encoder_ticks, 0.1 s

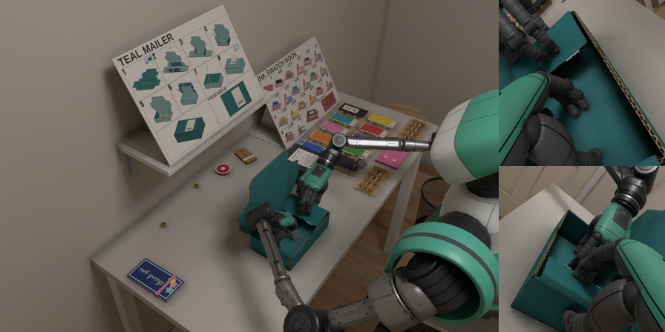R joints 48 44 -51 91 108 -63 -68, 473 -79 61, 0 34 -94, 0 94 34, 41, tips 15 19 125, 24 73 126, 6 76 125, -10 40 66, -22 39 59. L joints 45 28 -45 87 75 -76 -54, 484 50 17, 1 -1 -100, 0 100 -1, 49, tips 15 -15 124, 24 -79 125, 6 -78 125, -10 -40 66, -21 -39 60. Torso joints 256. Base. Camera -13 855 1112, 47 -60 -64, -80 -60 -1
2594,2550,1468,3080,3282,1336,1276,41,15,19,125,24,73,126,6,76,125,-10,40,66,-22,39,59,2563,2364,1539,3042,2899,1185,1436,49,15,-15,124,24,-79,125,6,-78,125,-10,-40,66,-21,-39,60,256,0,0,2048

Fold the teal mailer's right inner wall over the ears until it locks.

2638,2539,1422,3088,3198,1325,1349,29,15,27,123,23,69,125,6,72,124,-10,40,64,-22,39,58,2557,2363,1533,3027,2893,1190,1423,45,14,-17,125,24,-76,125,7,-79,125,-10,-40,66,-21,-39,60,255,0,0,2048
